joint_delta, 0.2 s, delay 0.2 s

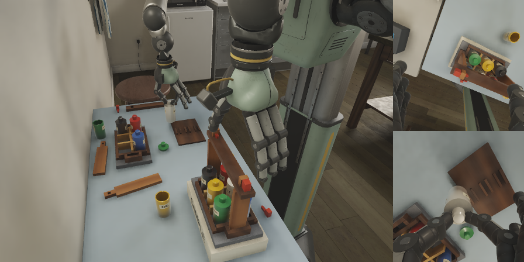R joints 95 71 -121 133 -70 -14 15, 322 -324 141, -4 0 -100, -69 72 3, 11, tips 0 -15 145, 23 77 146, 0 14 146, -23 77 146. L joints 138 46 -131 121 -71 25 -107, 454 263 365, 0 1 -100, 9 -100 0, 126, tips 0 76 145, 23 -74 147, 0 -74 147, -23 -74 147. Torso joints 835. Base. Camera 717 552 657, -42 -71 -57, -86 51 0

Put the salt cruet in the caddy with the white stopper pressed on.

R520362549407479586456489t500521490i500500500m500467481r500500500 L503500501501498503500500 T498 B500500500
